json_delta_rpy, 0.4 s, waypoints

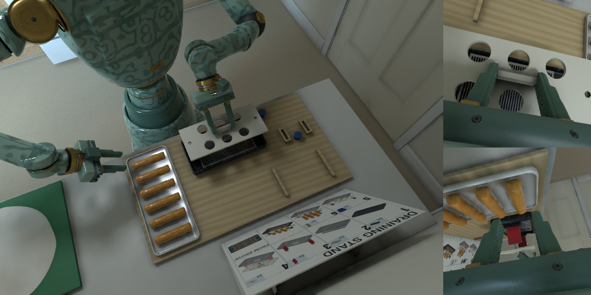R 354 -298 97, 24 68 -70, -94 33 0, 39. L 496 -9 137, 64 -23 -73, -33 -94 0, 49. Base. Camera 843 -305 912, -34 28 -89, 68 73 -3

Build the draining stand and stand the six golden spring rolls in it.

{"right": {"position": {"x": -0.4, "y": 0.0, "z": -0.4}}, "left": {"position": {"x": 0.4, "y": -0.2, "z": -4.5}, "rotation": {"roll": 0.0, "pitch": 0.3, "yaw": -0.5}, "grip": 0.36}, "base": {"forward": -0.1, "left": -0.4, "turn_left": 0.0}}
